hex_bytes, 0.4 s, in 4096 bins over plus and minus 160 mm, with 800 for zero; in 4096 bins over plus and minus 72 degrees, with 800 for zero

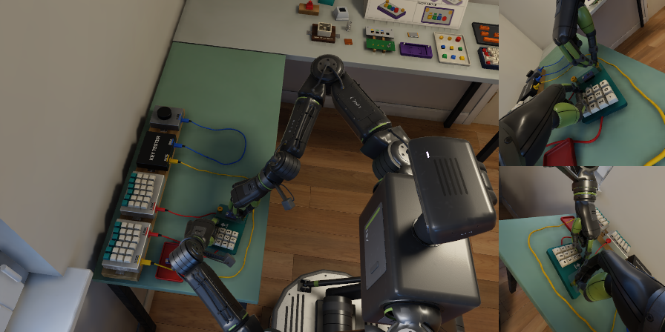R 30 1087 542, -3 100 -3, -97 -4 -25, 0, tips 15 43 122, 23 55 124, 5 54 123, -10 43 58, -22 41 52. L -74 1127 468, 2 99 10, -18 10 -98, 0, tips 33 -78 94, 29 -110 121, 6 -40 64, -10 -38 59, -22 -38 55. Base. Camera 1140, 4 84 55, 100 -4 0

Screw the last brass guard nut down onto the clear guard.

80480D80B7FD7B3D63FFF7FF7EA8088087FE80080B80D8038008008008008008008058047FC800800800FFF800800800800800800800800800800800800800800800800800800
